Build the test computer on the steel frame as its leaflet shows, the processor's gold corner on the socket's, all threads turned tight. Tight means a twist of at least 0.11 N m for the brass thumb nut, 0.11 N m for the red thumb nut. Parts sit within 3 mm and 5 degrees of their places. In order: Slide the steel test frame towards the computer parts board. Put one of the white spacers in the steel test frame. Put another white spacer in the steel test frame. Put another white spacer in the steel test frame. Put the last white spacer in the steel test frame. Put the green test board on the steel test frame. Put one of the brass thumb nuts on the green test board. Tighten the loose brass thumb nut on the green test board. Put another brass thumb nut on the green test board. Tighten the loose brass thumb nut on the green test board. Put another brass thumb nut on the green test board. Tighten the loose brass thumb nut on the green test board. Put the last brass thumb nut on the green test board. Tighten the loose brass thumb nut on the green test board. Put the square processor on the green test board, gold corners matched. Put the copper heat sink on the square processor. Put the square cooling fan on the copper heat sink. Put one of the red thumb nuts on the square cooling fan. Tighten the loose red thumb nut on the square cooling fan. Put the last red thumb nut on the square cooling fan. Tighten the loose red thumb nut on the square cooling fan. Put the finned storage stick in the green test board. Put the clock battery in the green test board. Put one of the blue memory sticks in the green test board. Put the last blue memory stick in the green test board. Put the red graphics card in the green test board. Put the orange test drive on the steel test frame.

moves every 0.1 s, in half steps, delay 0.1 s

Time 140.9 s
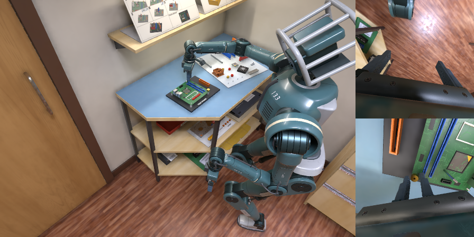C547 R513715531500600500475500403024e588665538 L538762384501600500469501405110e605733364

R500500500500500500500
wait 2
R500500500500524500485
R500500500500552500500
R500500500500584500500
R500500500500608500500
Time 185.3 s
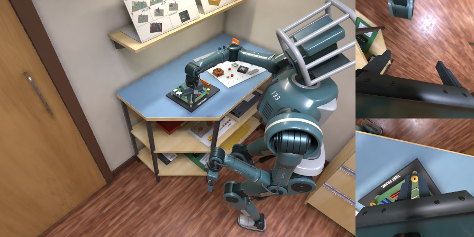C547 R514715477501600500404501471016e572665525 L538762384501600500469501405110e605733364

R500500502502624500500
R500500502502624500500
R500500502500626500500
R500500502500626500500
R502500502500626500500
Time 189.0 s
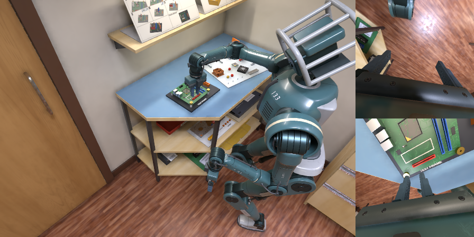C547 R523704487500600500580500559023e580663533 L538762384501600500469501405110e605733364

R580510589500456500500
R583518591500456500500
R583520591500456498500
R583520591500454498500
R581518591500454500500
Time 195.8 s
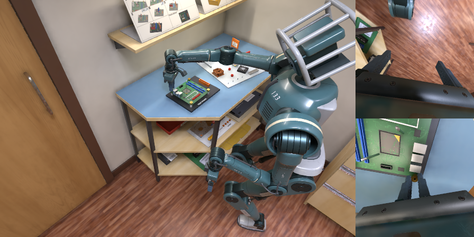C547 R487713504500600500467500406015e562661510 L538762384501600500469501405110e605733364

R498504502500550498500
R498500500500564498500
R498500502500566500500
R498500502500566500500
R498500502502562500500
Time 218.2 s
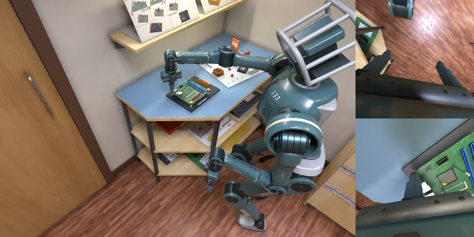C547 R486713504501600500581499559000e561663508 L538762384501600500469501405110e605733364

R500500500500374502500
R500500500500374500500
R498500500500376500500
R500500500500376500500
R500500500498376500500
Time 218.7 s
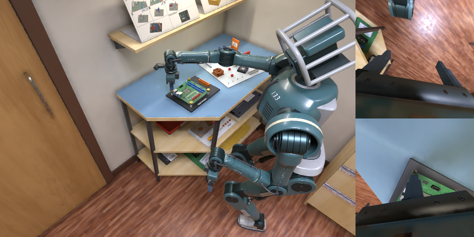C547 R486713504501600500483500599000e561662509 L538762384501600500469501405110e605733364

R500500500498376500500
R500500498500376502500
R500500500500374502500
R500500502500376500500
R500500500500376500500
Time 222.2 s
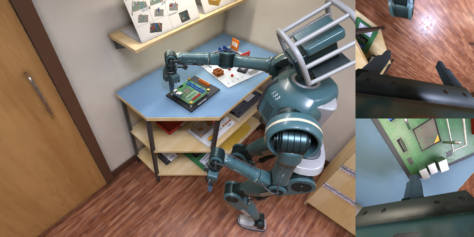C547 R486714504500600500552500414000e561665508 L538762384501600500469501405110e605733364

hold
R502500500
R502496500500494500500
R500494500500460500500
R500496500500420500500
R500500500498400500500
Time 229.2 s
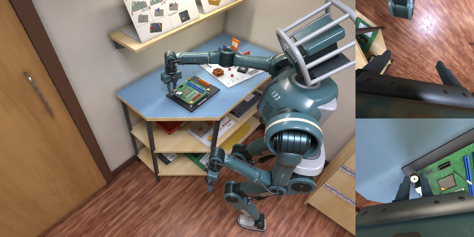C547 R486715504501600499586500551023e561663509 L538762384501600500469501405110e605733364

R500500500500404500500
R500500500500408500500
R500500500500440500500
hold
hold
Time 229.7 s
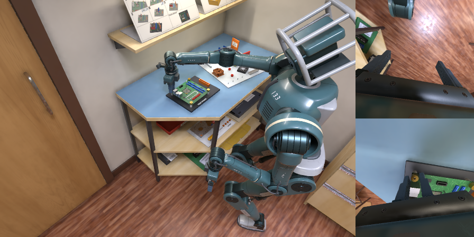C547 R486715504501600500532500595023e561663509 L538762384501600500469501405110e605733364

hold
R500498500500500500485
hold
hold
hold
hold
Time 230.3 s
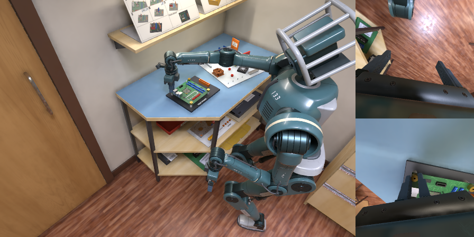C547 R486715504501600500532500595016e561662509 L538762384501600500469501405110e605733364

hold
R500500500500512500500
R500500500500530500500
R500500500500544500500e500510498
R500500500500550500500
R500500500500544500500
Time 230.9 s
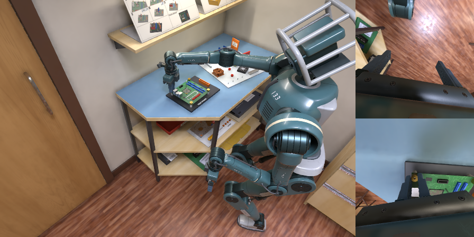C547 R486715504501600500552500585015e561664508 L538762384501600500469501405110e605733364

R500500500500532500500
R500500500500522500500
R500500500500496500500
hold
hold
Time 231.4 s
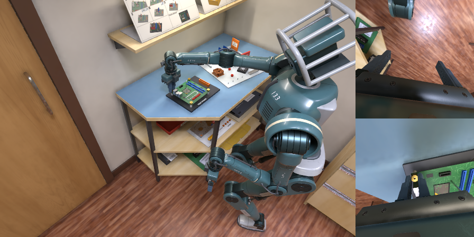C547 R486715504501600500565500576015e561664508 L538762384501600500469501405110e605733364

hold
hold
R500500500500498500510
R500500500500498500508
hold
hold
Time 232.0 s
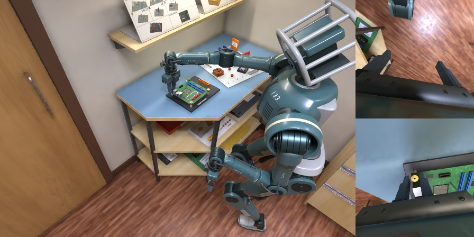C547 R486715504501600500564500577023e561664508 L538762384501600500469501405110e605733364

R500496500
R502478502
R507458505
R524446522500502500500
R546448544500504500522
R573468570500506500500
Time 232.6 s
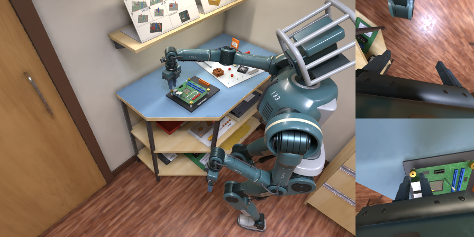C547 R490706507501600500564499577025e565661516 L538762384501600500469501405110e605733364

R588488584500508500500
R599506592500510498500
R599514593498510500500
R599516592498510500500
R598516590500508498500
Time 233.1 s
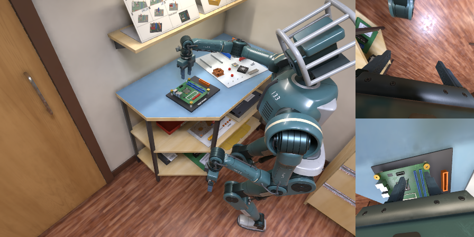C547 R513705529500600500570500571045e589665539 L538762384501600500469501405110e605733364

R602514587500508498500
R606516585500508498500
R608514583500510500500
R607514577500510500500
R611514574500510500500
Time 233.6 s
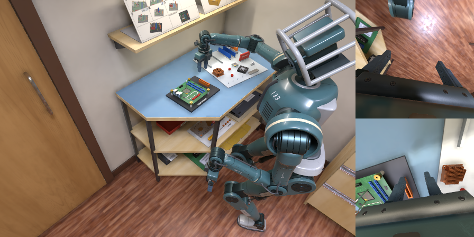C547 R537709549501600500575500566045e612665549 L538762384501600500469501405110e605733364

R615516570500508498500
R617516568500508500500
R618514566500510500500
R616514564500510500500
R612514562500510498500
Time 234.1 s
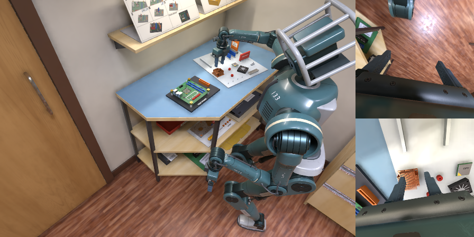C547 R570713569500600500581500559045e646658550 L538762384501600500469501405110e605733364

R601514555500508498500
R587516546500506500500
R566518536502504500500
R544516524
R521510512500502500500
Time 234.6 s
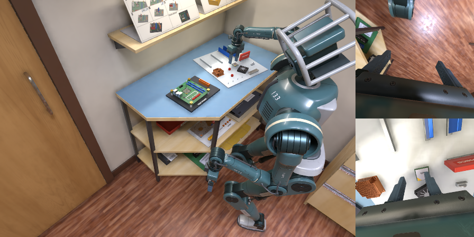C547 R592717580500600500584500554045e658652546 L538762384501600500469501405110e605733364

hold
hold
hold
hold
R504506496
R505512493
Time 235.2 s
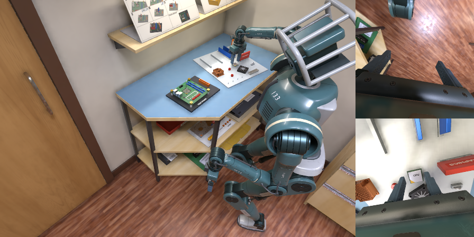C547 R594718582500600500584500554045e659651546 L538762384501600500469501405110e605733364

R506512495
R500510500
R500510500
R500510500
R500506500
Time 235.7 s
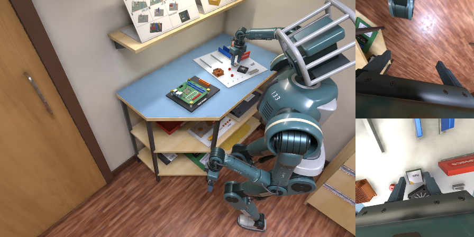C547 R595721581500600500584500554045e660651546 L538762384501600500469501405110e605733364

hold
hold
R500500500500500500481
hold
hold
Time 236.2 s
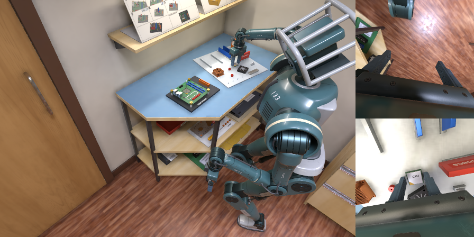C547 R595721581500600500584500554038e660651546 L538762384501600500469501405110e605733364

hold
hold
hold
R500500500500500500494
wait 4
R498482498
R495462492
R482446476
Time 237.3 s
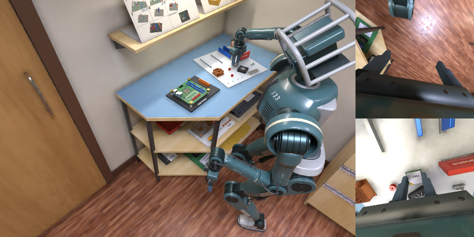C547 R595719581500600500584500554032e660651546 L538762384501600500469500405110e605733364

R464446455500498498500
R442462433500494498500
R424478412500492500500
R417492403500492500500
R415500401498492500500
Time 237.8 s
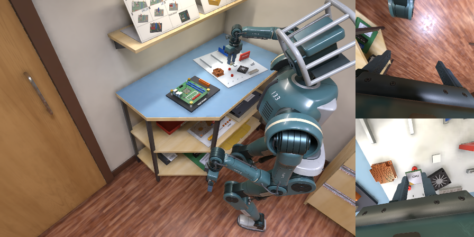C547 R579709563501600501582499557032e653654548 L538762384501600500469500405110e605733364

R413504401498492500500
R411504404498492500500e413536516
R407504408500492500500
R404502410500492500500
R402504414500492500500
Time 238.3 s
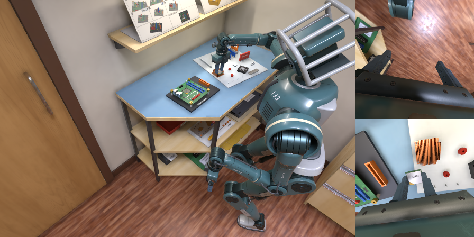C547 R556710538502600500577499563032e629664551 L538762384501600500469500405110e605733364

R398502419500492502500
R395504423500492502500
R393504427500492500500
R391504428500492500500
R393502431500492502500
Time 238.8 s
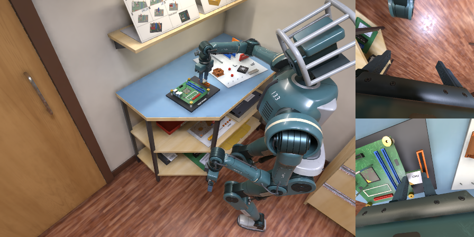C547 R529711518502600500573499569032e597670543 L538762384501600500469500405110e605733364

R404504438500492502500
R419506449500494502500
R438510461500496502500
R457512474
R477510486
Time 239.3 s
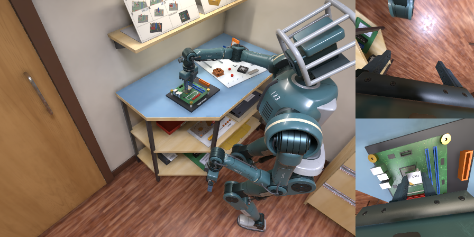C547 R509713506501600501570499572032e579670531 L538762384501600500469500405110e605733364

hold
hold
hold
hold
R500502500
R500506502498498500500
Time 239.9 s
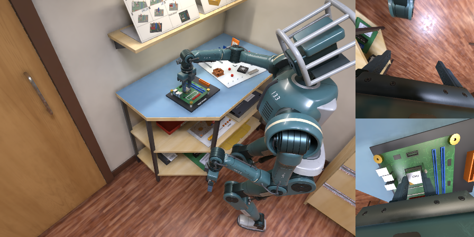C547 R508713505500600500570499572032e578671530 L538762384501600500469501405110e605733364

R500514502
R500520502
R500516500
hold
hold
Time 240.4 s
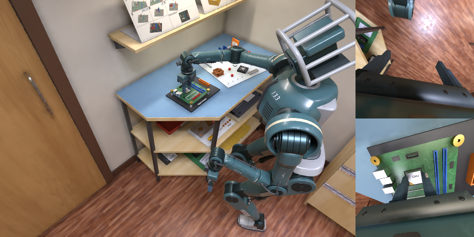C547 R508716505500600500569500572032e579672530 L538762384501600500469501405110e605733364

R500502498500500498510
R500502498500500500508
hold
hold
R500498502
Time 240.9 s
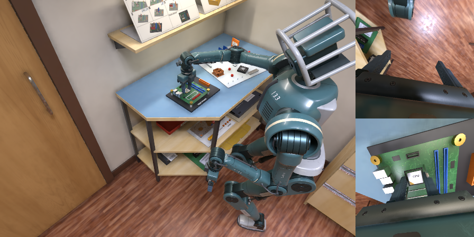C547 R508717505500600500569500572040e579672530 L538762384501600500469501405110e605733364

R502482502
R507462505
R522450520500502500500
R544450542500506498500
R566468566500508500500
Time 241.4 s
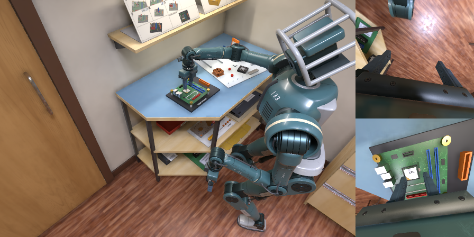C547 R513708510501600500570500571040e582668534 L538762384501600500469501405110e605733364

R584490581500510500532
R592506590500512498500
R592512590500512498500
R594516590500512500500
R594516590500512500500
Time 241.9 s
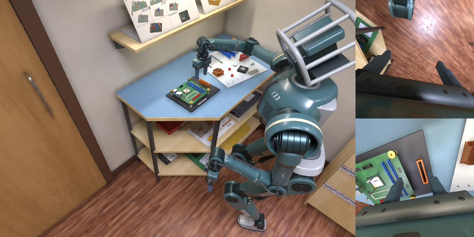C547 R536708532500600500577500564067e608668548 L538762384501600500469501405110e605733364

R592516588500514498500
R590516588500512498500
R581516579500510500500
R570514568500510500500
R553516549
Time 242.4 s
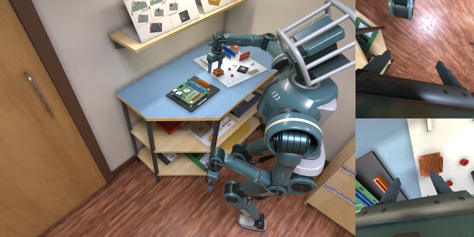C547 R558712553501600499583500555072e633664551 L538762384501600500469501405110e605733364

R535516535502504500500
R518512518
hold
hold
R500500500
R500502500
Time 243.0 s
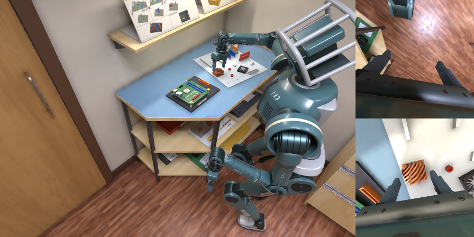C547 R563715558501600500584499554072e637662551 L538762384501600500469501405110e605733364

R500516500
R500528500498500500500
R500530500
R500524500
R500514500
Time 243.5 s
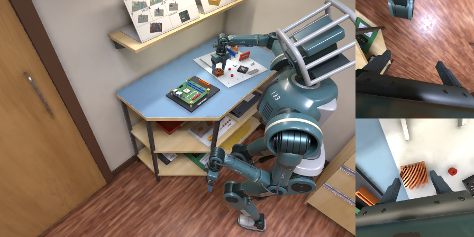C547 R563720558501600499584500554072e638663551 L538762384501600500469501405110e605733364

hold
hold
R500498500500500500479
hold
hold
R500500500
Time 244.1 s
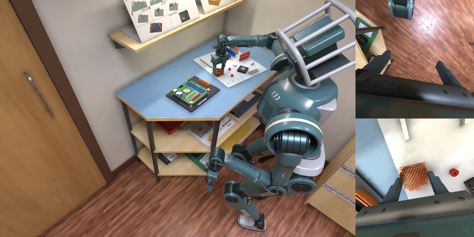C547 R563721558501600499584500554060e638663551 L538762384501600500469501405110e605733364

hold
hold
R498480498
R493458495
R478438480500498500500
R460432461500496500500e458494504
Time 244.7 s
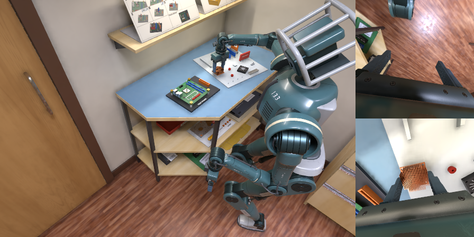C547 R561714556501600499584500554059e636663551 L538762384501600500469500405110e605733364

R436438437500492500500e428502500
R419450421500488500500
R408466410500488500500
R404472410500488500500
R405474408500488500500e385498470
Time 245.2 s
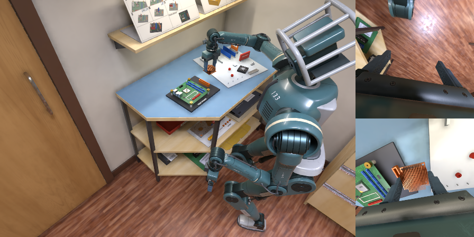C547 R540702536501600500579499562059e612665549 L538762384501600500469500405110e605733364

R405474408500486500500e390482464
R405472408500486500500e394462457
R406474410498488500500e403466451
R414480419500490502500e411474446
R427490430500490502500
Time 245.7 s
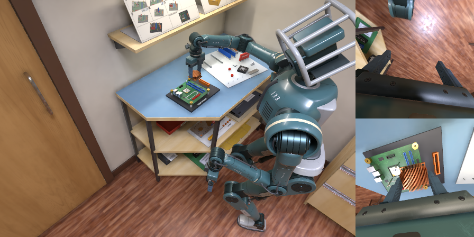C547 R518696515502600499572499569059e590660540 L538762384501600500469500405110e605733364

R447504449
R465514467
R483512486500498500500
R495504494
hold
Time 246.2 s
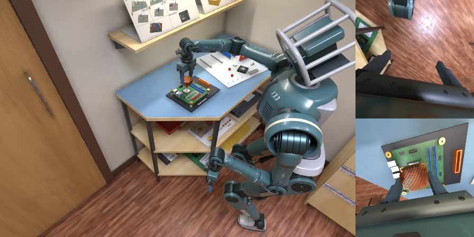C547 R508698505502600500569499573059e577658530 L538762384501600500469500405110e605733364

hold
R500500500
R500502500
R500506502498502502500
R500508502
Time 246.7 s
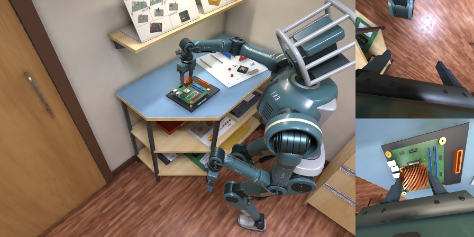C547 R508699505501600499569500572059e577659531 L538762384501600500469501405110e605733364

R500510500500500500500
R500510498
R500510500
R500508500
R500508500
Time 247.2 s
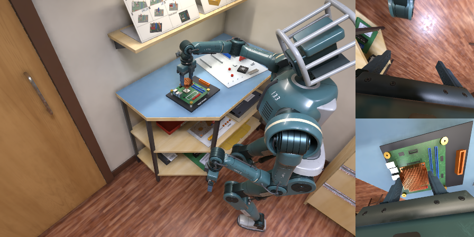C547 R508702506501600499569500572059e577660531 L538762384501600500469501405110e605733364

R500508500
R500510500
R500510500
R500510500
R500508500
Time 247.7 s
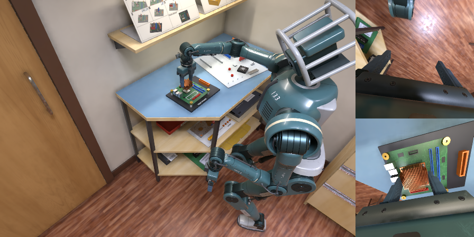C547 R508704506501600499569500572059e578661531 L538762384501600500469501405110e605733364

R500508500
R500508500
R502510500
R500510500
R500508500
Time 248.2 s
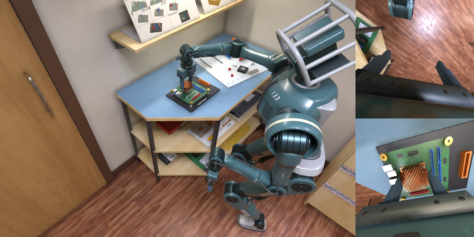C547 R508708506501600499569500572059e578663531 L538762384501600500469501405110e605733364

R500508500
R502510500
R500510500
R500508500
R500508500
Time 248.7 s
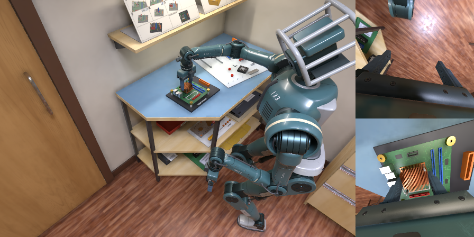C547 R508710506501600499569500572059e578664531 L538762384501600500469501405110e605733364

R500510500
R500510500
R500508500
hold
R500500500
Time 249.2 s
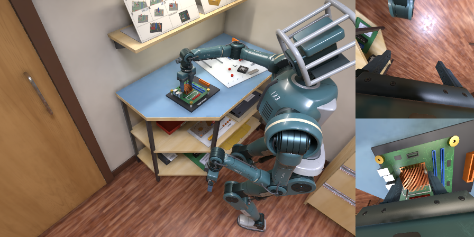C547 R508713506501600499569500572059e578665531 L538762384501600500469501405110e605733364

hold
hold
R500502500500500500510
R500502500500500500509
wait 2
R502490500
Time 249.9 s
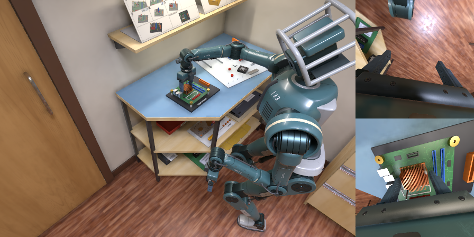C547 R508713506501600499569500572068e578665531 L538762384501600500469501405110e605733364

R502470500
R510450505
R528438518
R558448537500498500500
R585472555500494500500
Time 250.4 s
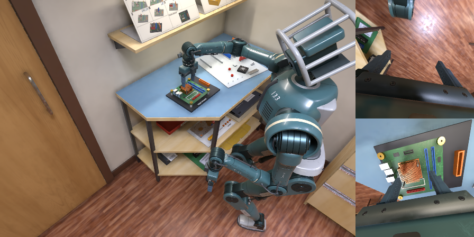C547 R512702508501600500569500572068e580662533 L538762384501600500469501405110e605733364

R604498565500492500504
R613512568500492500500
R613518570500494498500
R613522570500492498500
R611522570500492498500
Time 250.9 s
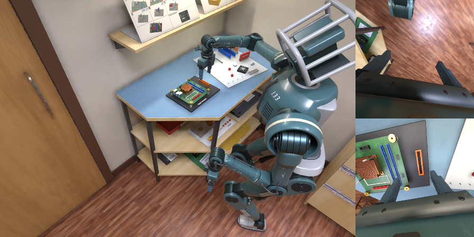C547 R542704527500600500564500577072e613662549 L538762384501600500469501405110e605733364

R611522568500492500500
R611520568500494500500
R613520570500494498500
R611520570500492498500
R611520570500492500500
